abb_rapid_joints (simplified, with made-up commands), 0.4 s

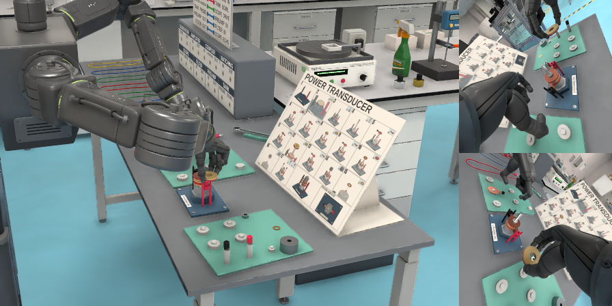R joints 92 66 -110 137 53 -48 42, 401 -152 139, -1 -1 -100, 76 65 -1, 34, tips 13 16 104, 20 63 105, 5 63 105, -8 34 49, -18 33 44. L joints 109 36 -134 126 40 -29 67, 420 52 117, 0 -2 -100, -61 79 -2, 31, tips 12 -9 91, 13 -70 92, 6 -37 62, -8 -34 56, -17 -33 50. Torso joints 784. Base. Camera 8 -1325 753, 32 85 -41, 94 -35 2
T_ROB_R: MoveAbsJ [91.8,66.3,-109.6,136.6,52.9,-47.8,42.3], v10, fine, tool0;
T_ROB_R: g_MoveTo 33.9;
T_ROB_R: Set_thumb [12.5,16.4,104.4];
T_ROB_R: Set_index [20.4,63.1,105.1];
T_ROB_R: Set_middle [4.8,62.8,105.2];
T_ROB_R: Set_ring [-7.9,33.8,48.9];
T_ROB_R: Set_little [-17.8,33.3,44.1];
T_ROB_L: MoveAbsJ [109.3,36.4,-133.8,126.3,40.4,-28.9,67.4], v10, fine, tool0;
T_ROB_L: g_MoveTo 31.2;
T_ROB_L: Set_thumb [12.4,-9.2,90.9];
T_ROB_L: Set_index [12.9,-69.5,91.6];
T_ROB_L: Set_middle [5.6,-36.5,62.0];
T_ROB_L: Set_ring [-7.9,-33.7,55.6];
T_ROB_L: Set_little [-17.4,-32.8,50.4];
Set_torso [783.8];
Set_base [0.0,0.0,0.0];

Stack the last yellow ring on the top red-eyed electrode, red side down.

T_ROB_R: MoveAbsJ [87.9,40.2,-103.3,131.2,43.0,-65.2,72.8], v300, fine, tool0;
T_ROB_R: g_MoveTo 19.1;
T_ROB_R: Set_thumb [13.5,28.4,102.4];
T_ROB_R: Set_index [19.7,56.8,104.1];
T_ROB_R: Set_middle [5.5,56.3,103.2];
T_ROB_R: Set_ring [-8.9,35.5,46.8];
T_ROB_R: Set_little [-18.0,35.1,42.6];
T_ROB_L: MoveAbsJ [104.9,52.9,-143.7,121.3,54.9,-14.1,24.9], v300, fine, tool0;
T_ROB_L: g_MoveTo 31.1;
T_ROB_L: Set_thumb [11.7,-9.3,90.9];
T_ROB_L: Set_index [12.9,-69.7,91.7];
T_ROB_L: Set_middle [5.6,-36.5,62.1];
T_ROB_L: Set_ring [-8.0,-33.6,55.5];
T_ROB_L: Set_little [-17.2,-32.8,50.5];
Set_torso [784.6];
